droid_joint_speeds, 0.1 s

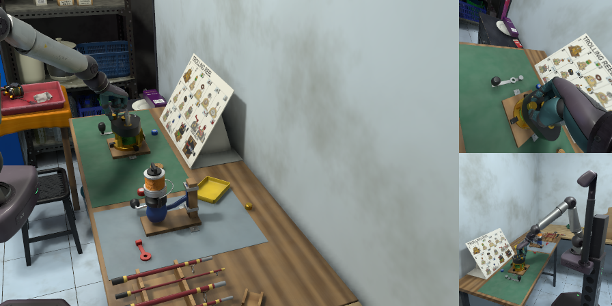R joints -52 17 7 106 -7 20 6, 325 438 125, 0 0 -100, 55 84 0, 5, tips 14 33 124, 19 61 126, 6 45 63, -10 42 57, -22 41 52. Torso joints 575. Base. Camera 639 -1053 794, 5 88 -48, 100 -5 3

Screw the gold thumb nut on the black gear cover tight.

[-0.44, 0.00, -0.41, 0.00, -0.35, 0.05, 0.71, 1.00, 0.000, 0.000, 0.000, 0.000, 0.000, 0.000, 0.000, 0.000, 0.000, 0.000, 0.000, 0.000, 0.000, 0.000, 0.000, 0.000, 0.000, 0.000, 0.00]
